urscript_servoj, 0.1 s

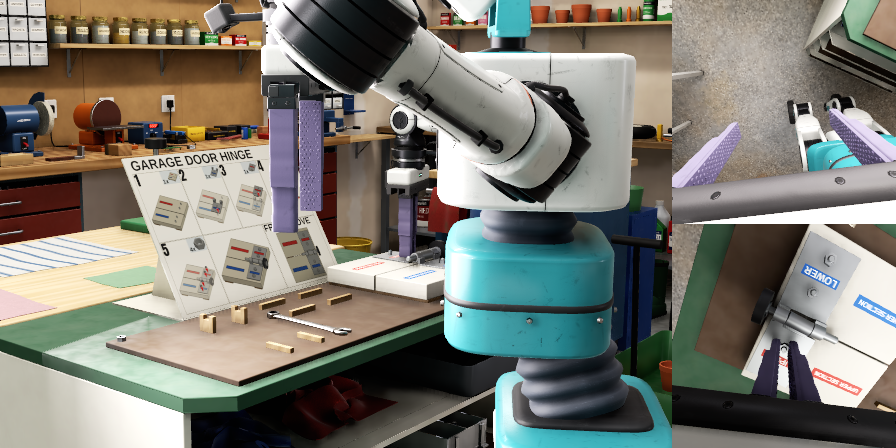R joints 95 105 -100 77 90 -85 165, 246 -704 61, 0 0 -100, 23 97 0, 12. L joints 127 59 -88 129 127 -103 75, 280 220 283, 0 0 -100, 0 -100 0, 128. Torso joints 391. Base. Camera 85 1201 437, 16 -97 -17, -99 -16 0
servoj([1.6503, 1.8290, -1.7373, 1.3371, 1.5739, -1.4754, 2.8790]) # right
rq_move(231) # right
servoj([2.2198, 1.0271, -1.5353, 2.2595, 2.2180, -1.7948, 1.3140]) # left
rq_move(0) # left
set_torso([0.391])
set_base([0.000, 0.000, 0.0000])

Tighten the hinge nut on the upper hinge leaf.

servoj([1.6494, 1.8288, -1.7366, 1.3370, 1.5737, -1.4755, 2.8824]) # right
rq_move(201) # right
set_base([0.000, 0.000, 0.0004])
